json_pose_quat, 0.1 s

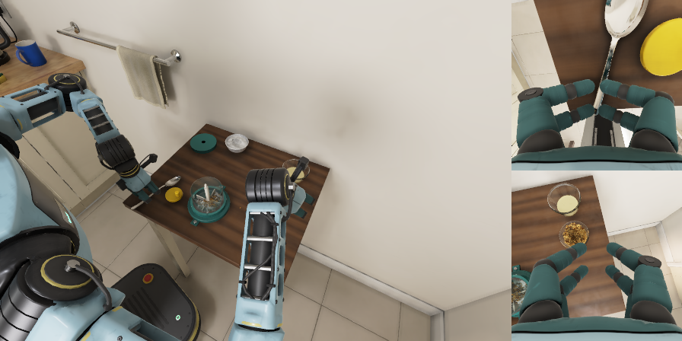R 530 -333 171, 59 3 -81, 5 -100 0, 25, tips 19 -21 131, 19 21 131, -19 21 131, -19 -21 131. L 300 83 21, 6 6 -100, 15 -99 -5, 5, tips 19 11 109, 19 -10 108, -19 -10 109, -19 10 108. Base. Camera 190 -484 679, 51 42 -75, 67 -74 3
{"right": {"position": [0.530, -0.333, 0.171], "rotation": [0.008, -0.950, -0.025, -0.311], "gripper": 0.025, "thumb": [0.019, -0.021, 0.131], "index": [0.019, 0.021, 0.131], "middle": [-0.019, 0.021, 0.131], "ring": [-0.019, -0.021, 0.131]}, "left": {"position": [0.300, 0.083, 0.021], "rotation": [0.028, -0.996, -0.073, -0.032], "gripper": 0.005, "thumb": [0.019, 0.011, 0.109], "index": [0.019, -0.010, 0.108], "middle": [-0.019, -0.010, 0.109], "ring": [-0.019, 0.010, 0.108]}, "base": [0.000, 0.000, 0.000]}

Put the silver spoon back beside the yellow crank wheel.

{"left": {"position": [0.289, 0.080, 0.013], "rotation": [0.013, -0.999, -0.014, -0.029], "gripper": 0.026, "thumb": [0.019, 0.021, 0.109], "index": [0.019, -0.021, 0.109], "middle": [-0.019, -0.020, 0.109], "ring": [-0.019, 0.020, 0.109]}}
